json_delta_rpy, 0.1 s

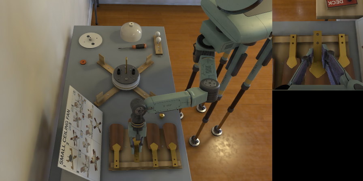R 811 358 863, 15 40 -90, 93 -36 0, 23. Base. Camera 1072 824 2042, -27 -54 -79, -92 39 5

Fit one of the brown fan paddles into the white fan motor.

{"arm": {"position": {"x": -7.5, "y": -16.1, "z": 5.3}, "rotation": {"roll": -0.2, "pitch": 0.2, "yaw": -1.1}, "grip": 0.10}}
